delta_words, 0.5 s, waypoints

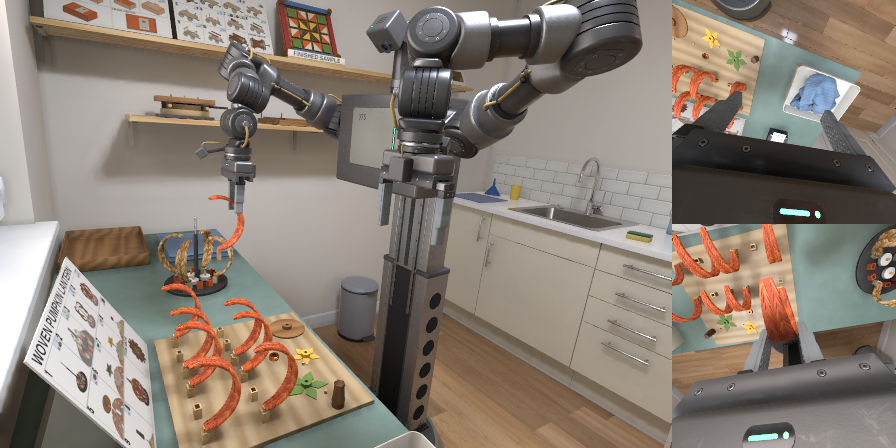R -244 226 963, -3 100 -2, -55 0 84, 36. L 130 156 605, 0 100 0, 59 0 -80, 110. Base. Camera 598, 2 25 97, 100 -7 0

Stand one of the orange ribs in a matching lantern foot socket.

R left 72 up 40 away 110 tipaway 1 ccw 23 close 36 L away 1 tipaway 0 B500500500
